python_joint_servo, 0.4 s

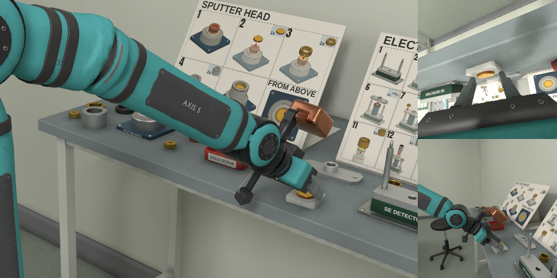R joints 0 -7 129 0 8 0, 697 1 27, 77 0 -63, 0 100 0, 52. Camera -289 -718 600, 66 66 -37, 72 -69 5
arm.servo_j([-0.002, -0.129, 2.244, -0.007, 0.139, 0.008])
arm.gripper.move(0.052)

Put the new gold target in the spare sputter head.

arm.servo_j([-0.001, -0.127, 2.247, 0.004, 0.129, -0.003])
